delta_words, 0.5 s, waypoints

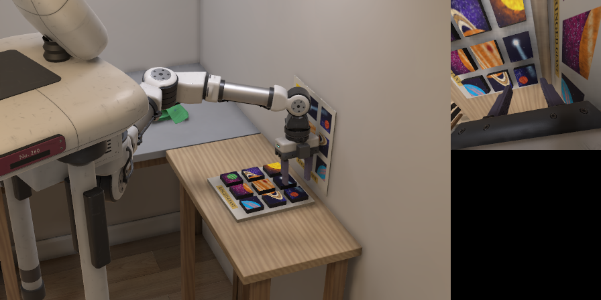R 216 1052 1622, 4 99 -11, 92 0 39, 57. Camera 1126, 1 51 86, 100 -2 0

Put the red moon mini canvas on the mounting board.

R left 42 up 94 away 12 tipaway 5 tipleft 2 open 36
